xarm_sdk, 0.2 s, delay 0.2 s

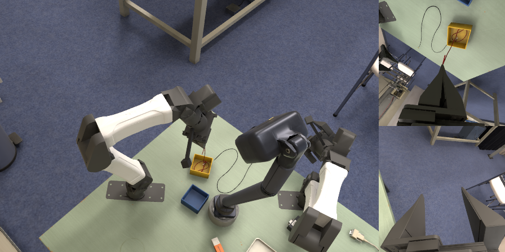R 290 -292 119, 82 8 -57, 46 -69 56, 75. L 148 85 183, 22 -42 -88, 40 86 -31, 0. Camera -428 179 1106, 58 -4 -82, 3 -100 7
right.set_servo_cartesian([290.0, -292.0, 119.2, 135.6, -37.1, 64.1])
right.set_gripper_position(850)
left.set_servo_cartesian([148.0, 84.6, 183.5, -160.7, 20.8, 162.5])
left.set_gripper_position(0)

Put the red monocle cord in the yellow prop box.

right.set_servo_cartesian([290.0, -292.2, 119.1, 135.6, -37.1, 64.1])
left.set_servo_cartesian([146.5, 84.6, 138.5, -163.0, 18.4, 161.5])
